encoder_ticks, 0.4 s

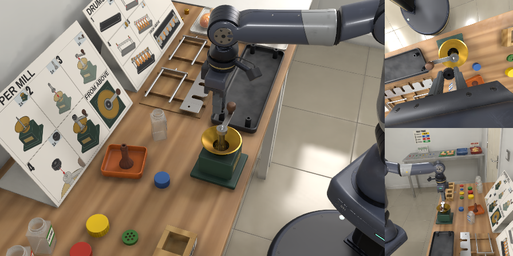R joints 47 24 70 0 86 -167, 370 -334 206, 0 -1 -100, 87 50 0, 26. Torso joints 440. Camera 975 278 976, -46 -54 -70, -76 64 0
2582,2319,2841,2043,3026,151,26,440

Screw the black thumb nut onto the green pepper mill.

2546,2303,2894,2047,2989,135,0,440
